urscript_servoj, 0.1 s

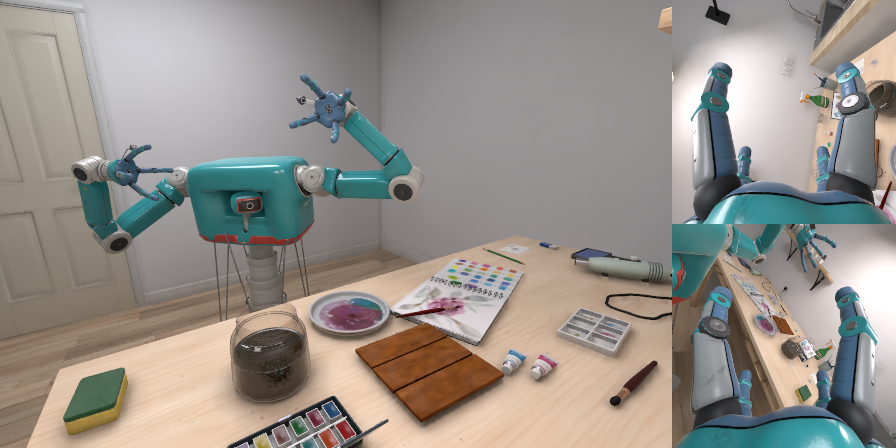R joints 44 37 5 126 114 -70 74, 359 -120 343, -4 100 -7, 100 4 -3, 126, tips 0 -73 123, 72 0 123, 0 72 123, -72 0 123. L joints 30 82 44 137 67 -86 111, 385 404 479, 100 0 -7, -3 -91 -41, 126, tips 0 73 123, 73 0 123, 0 -73 123, -73 0 123. Torso joints 311. Camera 1093 629 401, -93 -26 -25, -26 96 -4
servoj([0.7652, 0.6450, 0.0886, 2.1934, 1.9825, -1.2262, 1.2943]) # right
rq_move(0) # right
set_thumb([0.000, -0.073, 0.123]) # right
set_index([0.072, 0.000, 0.123]) # right
set_middle([0.000, 0.072, 0.123]) # right
set_ring([-0.072, 0.000, 0.123]) # right
servoj([0.5180, 1.4396, 0.7706, 2.3885, 1.1757, -1.4970, 1.9352]) # left
rq_move(0) # left
set_thumb([0.000, 0.073, 0.123]) # left
set_index([0.073, 0.000, 0.123]) # left
set_middle([0.000, -0.073, 0.123]) # left
set_ring([-0.073, 0.000, 0.123]) # left
set_torso([0.311])

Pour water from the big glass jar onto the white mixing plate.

servoj([0.7321, 0.6717, 0.0531, 2.1827, 2.0030, -1.1907, 1.2487]) # right
servoj([0.5265, 1.4083, 0.7317, 2.3989, 1.1487, -1.5046, 1.9277]) # left
set_torso([0.336])
